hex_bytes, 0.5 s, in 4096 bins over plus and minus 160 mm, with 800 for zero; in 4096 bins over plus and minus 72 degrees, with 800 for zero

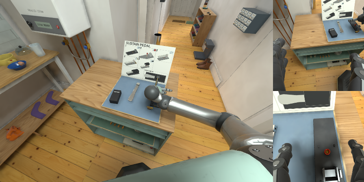R 137 541 487, 26 69 68, 95 -4 -32, 120, tips 0 -67 148, 23 103 129, 0 70 148, -23 101 131. L -479 232 136, 36 50 79, 88 9 -46, 126, tips 0 76 145, 23 -74 147, 0 -74 147, -23 -74 147. Head -11 48. Camera 628, 0 75 67, 100 0 0

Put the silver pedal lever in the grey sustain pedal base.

86B7D677D81C8457E309D80083A7EF8008008008007AE800800800800800800800800800800000800800800800800800800800800800800800800800
